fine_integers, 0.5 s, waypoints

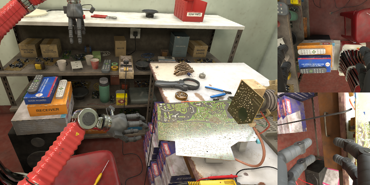R 754 -21 101, 85 22 -47, 50 -7 87, 39, tips 18 -29 147, 18 26 147, -18 26 147, -18 -25 147. L 484 389 352, 0 0 -100, 0 -100 0, 126, tips 18 74 147, 18 -74 147, -18 -74 147, -18 74 147. Camera 649 -573 629, 13 84 -53, 99 -12 5
75352,-2064,10053,15769,16846,11703,3857,1842,-2906,14688,1842,2551,14679,-1842,2551,14679,-1842,-2533,14678,48368,38902,35177,-31411,11,18,12610,1842,7401,14657,1842,-7406,14654,-1842,-7407,14654,-1842,7408,14653

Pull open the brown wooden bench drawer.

80764,2219,6043,14028,15535,10871,3602,1842,-2607,14688,1842,2651,14679,-1842,2651,14679,-1842,-2633,14678,48366,38909,35175,-31418,9,17,12610,1842,7401,14657,1842,-7406,14654,-1842,-7407,14654,-1842,7408,14653
